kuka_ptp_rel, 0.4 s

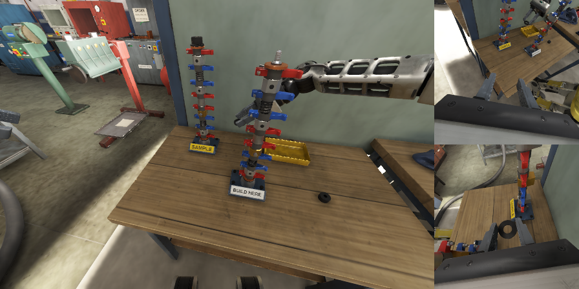R joints 108 37 -118 79 -25 50 -72, 540 -77 188, 7 76 -65, 100 -8 1, 38. L joints 90 107 -66 111 136 -77 134, 337 372 304, 44 -63 -64, -82 -57 0, 46. Torso joints 305. Base. Head 0 42. Camera 124 0 445, 75 0 -66, 0 -100 0

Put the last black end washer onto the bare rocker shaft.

R: PTP_REL {A1 6.22, A2 -1.10, A3 3.51, A4 -9.58, A5 2.47, A6 15.43, A7 0.85}
R: GRIP(28.8)
L: PTP_REL {A1 0.05, A2 -0.03, A3 0.18, A4 -0.03, A5 0.02, A6 -0.15, A7 0.14}
SET_torso({t1 -0.9})
